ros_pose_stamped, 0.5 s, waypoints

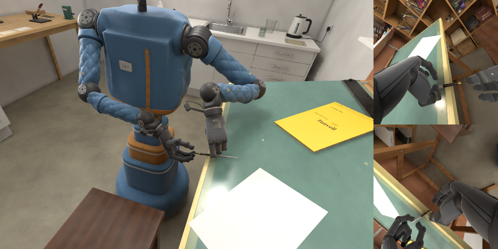R 363 337 906, 3 99 15, 17 14 -97, 26, tips 17 26 123, 25 68 125, 6 68 124, -14 68 121. L 373 428 943, 0 23 -97, -93 -35 -9, 3, tips 17 -31 107, 25 -58 109, 6 -45 64, -13 -42 57. Camera 903 440 1464, -77 -18 -61, -29 95 8
right_pose: {position: {x: 0.3632, y: 0.3374, z: 0.9060}, orientation: {x: -0.650, y: -0.042, z: -0.076, w: 0.755}}
right_gripper: {position: 0.0259}
right_thumb: {thumb_x: 0.0169, thumb_y: 0.0258, thumb_z: 0.1234}
right_index: {index_x: 0.0255, index_y: 0.0683, index_z: 0.1245}
right_middle: {middle_x: 0.0056, middle_y: 0.0681, middle_z: 0.1243}
right_ring: {ring_x: -0.0145, ring_y: 0.0682, ring_z: 0.1211}
left_pose: {position: {x: 0.3727, y: 0.4283, z: 0.9427}, orientation: {x: -0.819, y: 0.562, z: 0.066, w: 0.098}}
left_gripper: {position: 0.0033}
left_thumb: {thumb_x: 0.0167, thumb_y: -0.0313, thumb_z: 0.1069}
left_index: {index_x: 0.0249, index_y: -0.0576, index_z: 0.1087}
left_middle: {middle_x: 0.0056, middle_y: -0.0445, middle_z: 0.0642}
left_ring: {ring_x: -0.0135, ring_y: -0.0421, ring_z: 0.0570}

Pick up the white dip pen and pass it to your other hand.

right_pose: {position: {x: 0.3621, y: 0.3829, z: 0.9173}, orientation: {x: -0.651, y: -0.032, z: -0.082, w: 0.754}}
right_gripper: {position: 0.0258}
right_thumb: {thumb_x: 0.0169, thumb_y: 0.0258, thumb_z: 0.1238}
right_index: {index_x: 0.0257, index_y: 0.0683, index_z: 0.1245}
right_middle: {middle_x: 0.0056, middle_y: 0.0680, middle_z: 0.1243}
right_ring: {ring_x: -0.0147, ring_y: 0.0681, ring_z: 0.1212}
left_pose: {position: {x: 0.4695, y: 0.3824, z: 1.0523}, orientation: {x: -0.763, y: 0.615, z: -0.052, w: 0.191}}
left_gripper: {position: 0.0122}
left_thumb: {thumb_x: 0.0177, thumb_y: -0.0263, thumb_z: 0.1069}
left_index: {index_x: 0.0257, index_y: -0.0663, index_z: 0.1087}
left_middle: {middle_x: 0.0056, middle_y: -0.0441, middle_z: 0.0741}
left_ring: {ring_x: -0.0133, ring_y: -0.0399, ring_z: 0.0661}
